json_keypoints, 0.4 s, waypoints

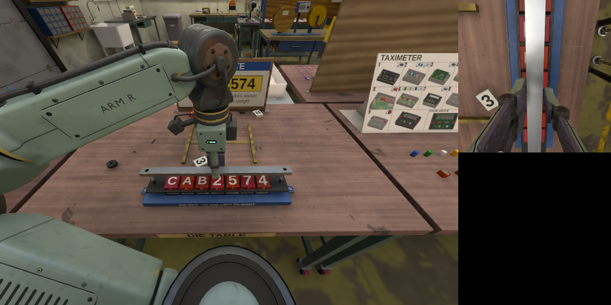R 494 33 113, 0 1 -100, -100 -1 0, 22. Base. Head 0 45. Camera 238 0 419, 71 0 -71, 0 -100 0
{"arm": {"points": [494.0, 31.4, 232.5, 515.1, 32.8, 112.6, 473.3, 32.3, 112.5]}, "base": [0.0, 0.0, 0.000], "head": [-0.002, 0.783]}

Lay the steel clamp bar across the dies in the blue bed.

{"arm": {"points": [493.8, 30.9, 226.5, 509.5, 32.3, 106.6, 478.6, 31.9, 106.5]}, "base": [0.1, 0.0, 0.000]}
